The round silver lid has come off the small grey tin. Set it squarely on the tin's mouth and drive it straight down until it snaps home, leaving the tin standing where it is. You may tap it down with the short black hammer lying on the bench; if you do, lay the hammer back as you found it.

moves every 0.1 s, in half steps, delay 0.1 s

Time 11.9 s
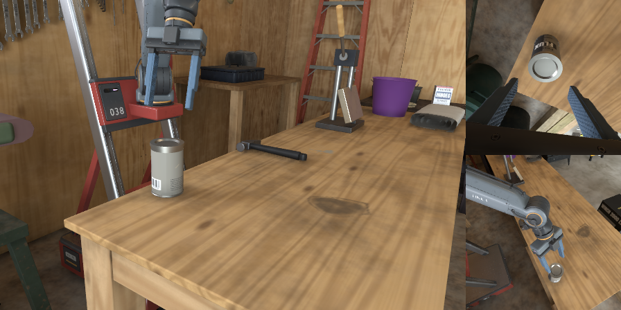C517 R464536455492593465598500478096e438448579

R503486509502500500500
hold
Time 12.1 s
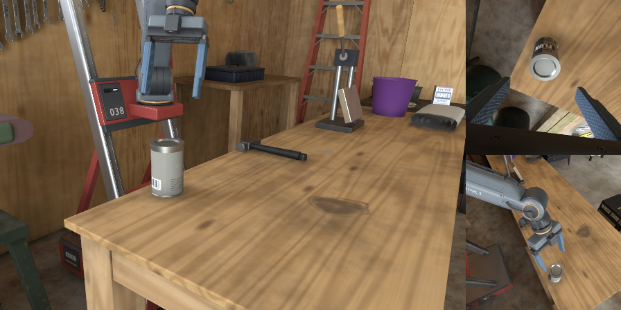C517 R465531458493594466598500478110e437447581

hold
hold
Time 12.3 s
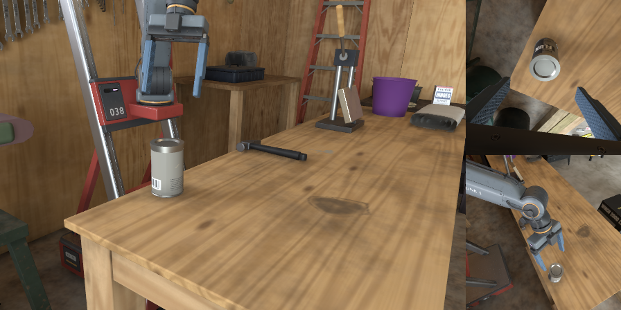C517 R465531458493594467598500478110e437447581

hold
hold
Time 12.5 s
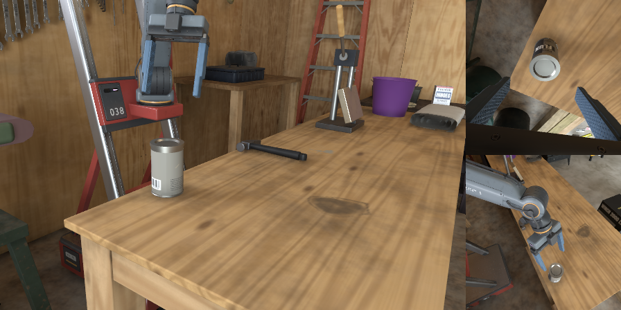C517 R465531458493594467598500478110e437447581

hold
hold
